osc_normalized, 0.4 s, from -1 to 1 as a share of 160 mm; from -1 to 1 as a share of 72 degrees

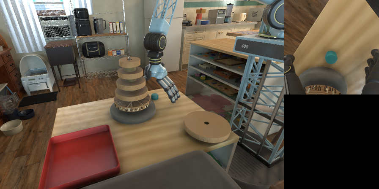R 597 -202 25, -1 1 -100, -55 84 1, 152, tips 0 -118 157, 30 119 160, 0 117 161, -30 118 161. Base. Camera 962 481 431, -34 -82 -46, -91 40 -3

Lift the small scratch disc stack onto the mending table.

[0.028, 0.009, 0.168, 0.000, 0.000, -0.014, -1.00, 0.000, 0.080, 0.066, 0.000, -0.059, 0.035, 0.000, -0.068, 0.047, 0.000, -0.059, 0.040, 0.000, 0.000, 0.000]
